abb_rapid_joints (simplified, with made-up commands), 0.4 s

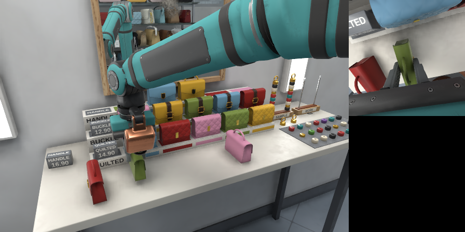R joints -20 4 107 0 69 -156, 643 217 71, 0 0 -100, -6 -100 0, 30. Base. Camera 77 345 436, 84 -37 -40, -41 -91 -1
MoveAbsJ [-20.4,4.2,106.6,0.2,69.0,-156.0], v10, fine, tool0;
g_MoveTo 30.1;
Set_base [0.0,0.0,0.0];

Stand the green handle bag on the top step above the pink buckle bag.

MoveAbsJ [-18.8,3.3,97.7,2.0,76.6,-131.4], v200, fine, tool0;
g_MoveTo 20.5;
Set_base [-0.1,0.0,0.0];
